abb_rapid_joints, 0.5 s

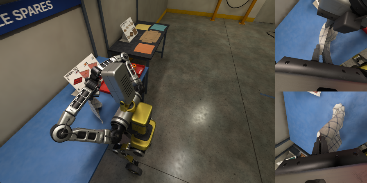R joints 132 31 -93 109 -65 74 130, 384 -16 248, 32 32 -89, -69 -57 -45, 3. L joints 134 31 -78 116 -68 96 36, 325 57 291, 46 -11 -88, -73 -61 -31, 11. Torso joints 312. Base. Camera -219 475 1005, 25 -63 -74, -93 -37 0
T_ROB_R: MoveAbsJ [132.2,31.1,-93.3,109.0,-65.2,73.6,130.3], vmax, fine, tool0;
T_ROB_R: g_MoveTo 2.8;
T_ROB_L: MoveAbsJ [134.4,31.0,-77.9,115.7,-67.6,95.7,36.4], vmax, fine, tool0;
T_ROB_L: g_MoveTo 10.7;
Set_torso [311.6];
Set_base [0.0,0.0,0.0];

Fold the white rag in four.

T_ROB_R: MoveAbsJ [127.2,25.7,-96.5,104.7,-69.6,69.8,129.6], vmax, fine, tool0;
T_ROB_R: g_MoveTo 2.5;
T_ROB_L: MoveAbsJ [129.0,35.8,-80.8,117.2,-71.7,94.2,32.2], vmax, fine, tool0;
T_ROB_L: g_MoveTo 5.5;
Set_base [0.1,0.0,0.0];
